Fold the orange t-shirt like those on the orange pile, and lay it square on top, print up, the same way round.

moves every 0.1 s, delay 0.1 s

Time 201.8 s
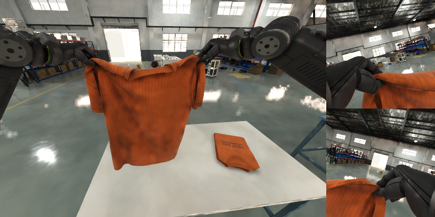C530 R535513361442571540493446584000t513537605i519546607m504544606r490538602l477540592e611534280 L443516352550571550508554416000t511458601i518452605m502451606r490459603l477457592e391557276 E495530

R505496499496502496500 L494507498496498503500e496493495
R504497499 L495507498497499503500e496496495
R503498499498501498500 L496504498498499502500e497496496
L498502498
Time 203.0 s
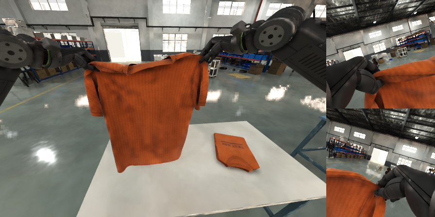C530 R537512361446575538492450586000t513537605i519546607m504544606r490538602l477540592e609532281 L441519352546575548508550414000t511458601i518452605m502451606r490459603l477457592e388554273 E495530

hold
R500499498
hold
hold
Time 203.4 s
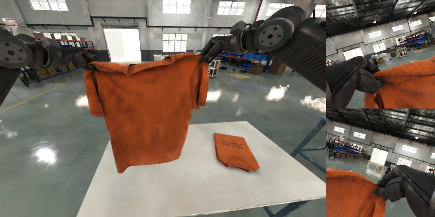C530 R537512361446575538492450586000t513537605i519546607m504544606r490538602l477540592e609532281 L441519352546575548508550414000t511458601i518452605m502451606r490459603l477457592e388555273 E495530

hold
hold
R500499498
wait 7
B499502499
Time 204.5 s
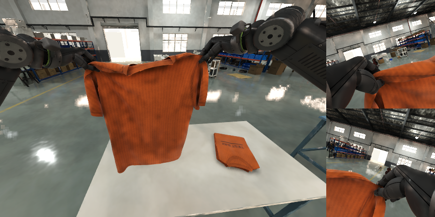C530 R537512361446575538492450586000t513537605i519546607m504544606r490538602l477540592e609532281 L441519352546575548508550414000t511458601i518452605m502451606r490459603l477457592e388555273 E495530

B498507497
B496512494
B495517492
B493521490
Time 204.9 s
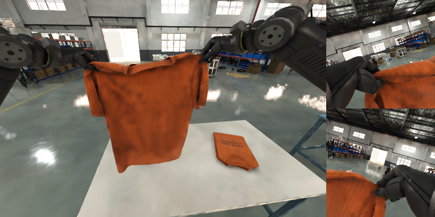C530 R537512361446575538492450586000t513537605i519546607m504544606r490538602l477540592e609532281 L441519352545575548508550414000t511458601i518452605m502451606r490459603l477457592e388554272 E495530

B492526488
B491530485
B490535483
B488539481
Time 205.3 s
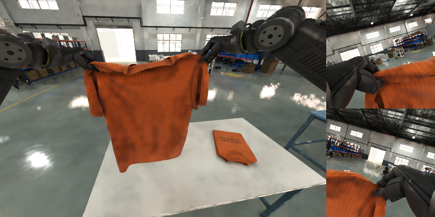C530 R537512361446575538492450586000t513537605i519546607m504544606r490538602l477540592e610532282 L441519352546575548508550414000t511458601i518452605m502451606r490459603l477457592e389554273 E495530

B487543480
B486547478
B485551476
B484554474
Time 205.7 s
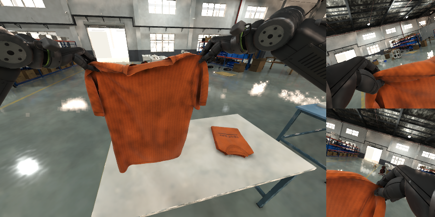C530 R537512361446575538492450586000t513537605i519546607m504544606r490538602l477540592e610532283 L441519352546575548508550414000t511458601i518452605m502451606r490459603l477457592e390554273 E495530

B483557473
B483560472
B482562470
B481564469
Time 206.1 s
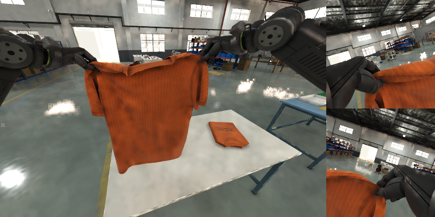C530 R537512361446575538492450586000t513537605i519546607m504544606r490538602l477540592e611532284 L441519352546575548508550414000t511458601i518452605m502451606r490459603l477457592e390555273 E495530

B481566469
B481568468
B480569467
B480570467
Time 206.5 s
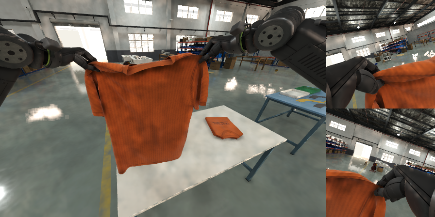C530 R537512361446575538492450586000t513537605i519546607m504544606r490538602l477540592e611532284 L441519352546575548508550414000t511458601i518452605m502451606r490459603l477457592e391555273 E495530

B480570467
B480570467
B479570467
B480569467
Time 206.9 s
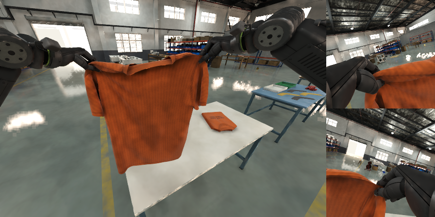C530 R537512361446575538492450586000t513537605i519546607m504544606r490538602l477540592e612532284 L441519352546575548508550414000t511458601i518452605m502451606r490459603l477457592e391555273 E495530

B481568467
B481567468
B481566469
B481564470
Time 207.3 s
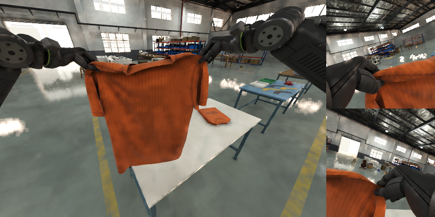C530 R537512361446575538492450586000t513537605i519546607m504544606r490538602l477540592e612532284 L441519353546575548508550414000t511458601i518452605m502451606r490459603l477457592e391555273 E495530

B482561471
B483558472
B484556473
B485553475
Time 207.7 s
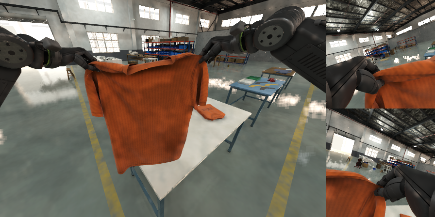C530 R537512361446575538492450586000t513537605i519546607m504544606r490538602l477540592e612532284 L441519353546575548508550414000t511458601i518452605m502451606r490459603l477457592e391555273 E495530

B485549477
B486545479
B488541480
B489537482
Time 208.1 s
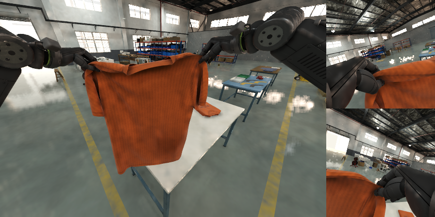C530 R537512361446575538492450586000t513537605i519546607m504545606r490538602l477540592e611532283 L441520353546575548508550414000t511458601i518452605m502451606r490459603l477457592e391555273 E495530

B490533484
B491529486
B493524489
B494519491
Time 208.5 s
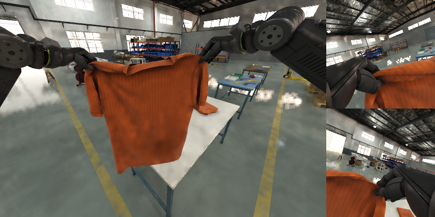C530 R537512361446575538492450586000t513537605i519546607m504545606r490538602l477540592e610532282 L441520353546575548508550414000t511458601i518452605m502451606r490459603l477457592e390555273 E495530

B495514493
B497509495
B499505498
hold
